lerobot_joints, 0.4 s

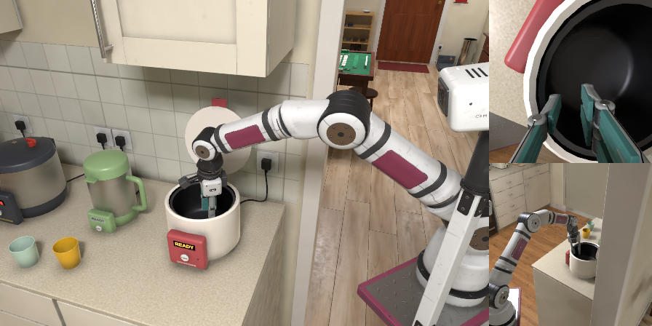R joints -56 49 -18 71 6 57 143, 662 457 175, 17 -3 -98, 97 -19 18, 26. Torso joints 523. Camera -159 760 849, 77 -39 -51, -46 -89 0
{"j1.pos": -56.3, "j2.pos": 48.7, "j3.pos": -18.2, "j4.pos": 70.5, "j5.pos": 6.3, "j6.pos": 56.5, "j7.pos": 142.7, "grip.pos": 21, "t1.pos": 523.0}

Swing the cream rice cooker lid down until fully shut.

{"j1.pos": -56.1, "j2.pos": 42.3, "j3.pos": -19.5, "j4.pos": 75.0, "j5.pos": 8.0, "j6.pos": 51.8, "j7.pos": 144.8, "grip.pos": 27, "t1.pos": 523.0}
